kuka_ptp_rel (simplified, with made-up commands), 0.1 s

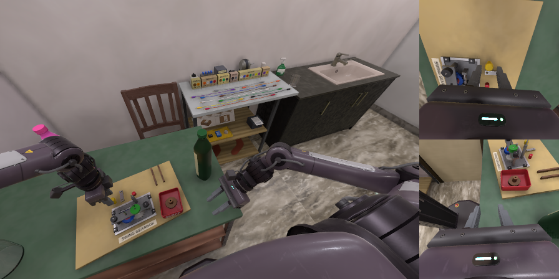R joints -2 70 -25 123 -52 12 29, 321 -131 91, 1 76 -64, 100 -1 0, 40. L joints 99 36 -125 89 -60 8 -123, 514 217 62, 0 0 -100, 100 6 0, 34. Torso joints 706. Base. Camera 129 -32 666, 62 -27 -73, -40 -92 0

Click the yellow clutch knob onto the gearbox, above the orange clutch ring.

L: PTP_REL {A1 -0.08, A2 -0.02, A3 -0.03, A4 -0.09, A5 0.06, A6 -0.01, A7 -0.05}
